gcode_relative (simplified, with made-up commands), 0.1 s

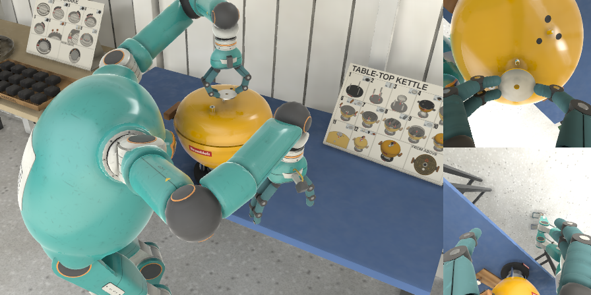R 370 -368 254, -1 0 -100, -100 -9 1, 122, tips 0 -70 146, 12 69 146, -12 69 147. L 365 76 314, 1 -3 -100, 100 0 1, 49, tips 0 34 131, 12 -32 131, -12 -31 131. Base. Camera 21 -1119 987, 22 79 -57, 96 -27 -1

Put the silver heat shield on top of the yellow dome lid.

T1 G91 G1 X0.0 Y0.0 Z0.0 A0.0 B0.0 C0.0 S122.1
T2 G91 G1 X-0.3 Y7.3 Z-2.8 A0.0 B0.0 C0.0 S33.6
